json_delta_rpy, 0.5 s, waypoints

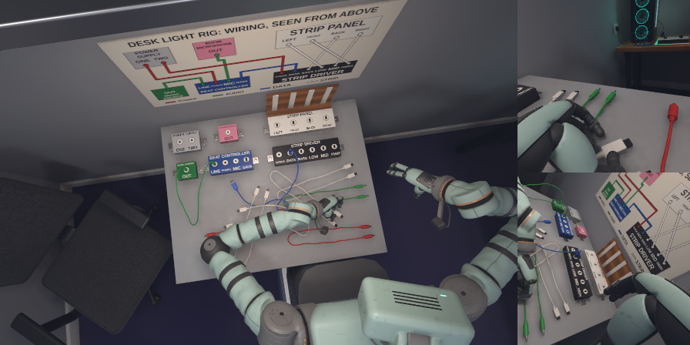R 419 -167 255, 0 1 -100, 82 58 0, 81, tips 13 -10 103, 18 89 104, 3 90 105. L 371 -28 2, -41 -44 -80, -74 67 1, 14, tips 17 -20 91, 15 -58 91, 6 -36 62. Base. Camera 355 237 1150, 17 -1 -99, -14 -99 -2

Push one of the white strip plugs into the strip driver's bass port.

{"right": {"rotation": {"roll": -0.2, "pitch": 0.1, "yaw": -0.8}, "thumb": {"thumb_x": -0.1, "thumb_y": 0.1, "thumb_z": 0.0}, "index": {"index_x": 0.0, "index_y": -0.1, "index_z": 0.0}, "middle": {"middle_x": -0.1, "middle_y": -0.1, "middle_z": 0.0}}, "left": {"position": {"x": 3.7, "y": -2.6, "z": -4.0}, "rotation": {"roll": -0.7, "pitch": -1.3, "yaw": 0.0}, "grip": 0.15, "thumb": {"thumb_x": -7.1, "thumb_y": -2.0, "thumb_z": -0.5}, "index": {"index_x": -0.3, "index_y": 0.6, "index_z": -0.2}, "middle": {"middle_x": 0.0, "middle_y": 0.0, "middle_z": 0.1}}, "base": {"forward": 0.3, "left": -0.5, "turn_left": 0.0}}
